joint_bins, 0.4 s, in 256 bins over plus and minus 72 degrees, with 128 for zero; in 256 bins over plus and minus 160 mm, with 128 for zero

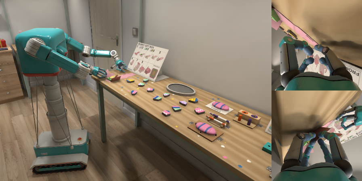R joints 60 6 -87 95 -5 -88 99, 448 79 33, 85 17 -49, 49 4 87, 13, tips 0 -13 123, 14 0 123, 0 13 123, -13 0 123. L joints 42 33 -28 63 -95 53 127, 627 204 21, 42 -66 -62, -33 52 -78, 6, tips 0 0 123, 19 0 91, 0 -20 91, -19 0 90. Torso joints 433. Base. Camera 514 -1501 615, 12 90 -42, 99 -13 1

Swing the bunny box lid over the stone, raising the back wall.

127 130 130 130 129 130 129 0 128 132 128 124 128 128 128 124 128 133 128 128 128 128 128 128 128 128 128 13 128 128 128 128 128 128 128 128 128 128 128 128 128 128 128 128
